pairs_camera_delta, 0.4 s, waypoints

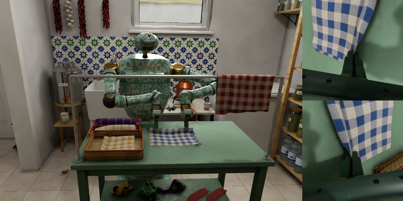R 32 185 1312, 0 99 -17, 5 -16 -99, 3. L 223 181 1325, 2 99 -15, -5 15 99, 2. Base. Camera 596, 2 -95 -30

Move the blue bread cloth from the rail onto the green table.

R: position x=+0 y=-2 z=+2 rotation rx=+0.9 ry=+0.0 rz=+0.1 grip=+19 | L: position x=+0 y=-2 z=+2 rotation rx=+0.9 ry=+0.0 rz=+0.1 grip=+20 | base forward=+0 left=+0 turn_left=+0.0
